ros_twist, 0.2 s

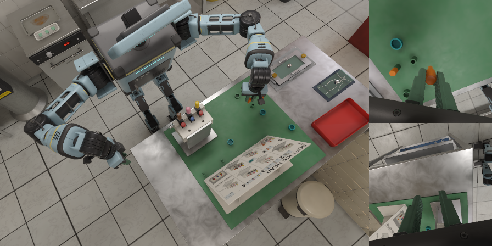R 483 -323 281, 13 18 -98, -99 0 -13, 29. L 533 329 155, -1 0 -100, -62 -78 0, 16. Base. Camera 827 -195 1180, -34 16 -93, 56 82 -6

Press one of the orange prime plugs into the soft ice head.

right_twist: {linear: {x: 0.000, y: 0.000, z: 0.000}, angular: {x: 0.00, y: 0.00, z: 0.00}}
right_gripper: {position: 0.029}
left_twist: {linear: {x: -0.014, y: -0.163, z: 0.162}, angular: {x: 0.01, y: -0.01, z: 0.12}}
left_gripper: {position: 0.000}
cmd_vel: {linear: {x: 0.000, y: 0.000}, angular: {z: 0.00}}
